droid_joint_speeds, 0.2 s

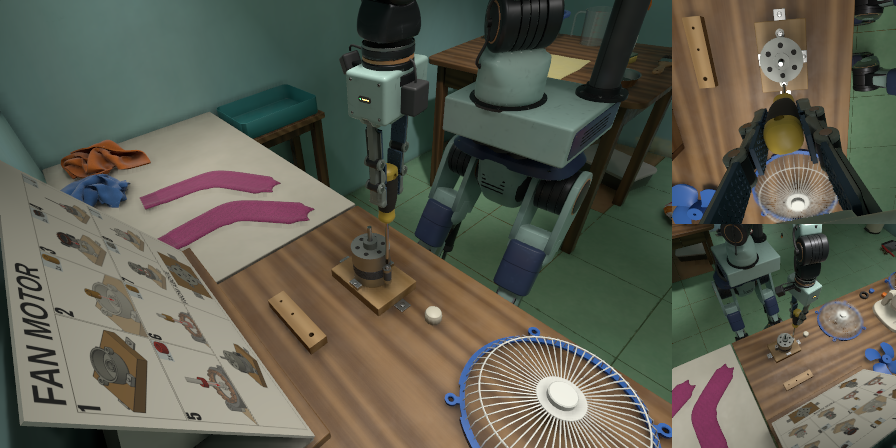R joints -50 21 -50 117 19 50 71, 435 42 1009, 1 -2 -100, -99 -14 0, 31. Torso joints 380. Base. Camera 789 385 1338, -46 -63 -63, -76 65 -10

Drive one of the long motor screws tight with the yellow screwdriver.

[0.34, -0.20, 0.45, 0.09, -0.27, -0.15, -1.98, 0.85, 0.001, 0.000, 0.000, 0.00]
